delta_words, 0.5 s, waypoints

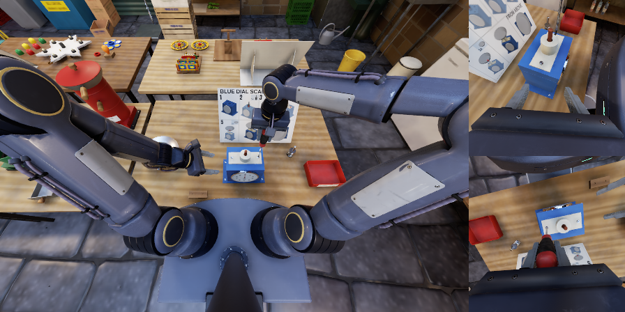R 109 473 329, -1 100 0, -99 -1 11, 29. L -89 602 285, 67 72 21, 30 0 -96, 72. Base. Head 0 62. Camera 788, 0 88 47, 100 0 0

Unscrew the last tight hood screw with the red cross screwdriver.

R down 5 cw 28 close 29 L right 0 B500500500 E500500
